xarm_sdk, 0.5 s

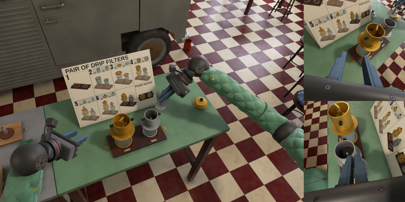R 754 103 208, -13 73 -67, 98 18 0, 5. L 611 449 248, 60 -51 -61, -65 -76 0, 33. Base. Camera 179 324 945, 60 -19 -78, -23 -97 5
right.set_servo_cartesian([753.7, 103.0, 208.4, 179.7, -47.5, 100.8])
right.set_gripper_position(37)
left.set_servo_cartesian([611.4, 448.8, 248.2, -180.0, -52.1, -40.4])
left.set_gripper_position(254)
base.move(0.0, 0.0, 0.0)

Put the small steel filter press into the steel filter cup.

right.set_servo_cartesian([713.0, 154.2, 216.7, 179.7, -46.8, 100.5])
right.set_gripper_position(3)
left.set_servo_cartesian([611.3, 449.0, 248.2, -180.0, -52.1, -40.4])
base.move(0.1, 0.0, 0.0)
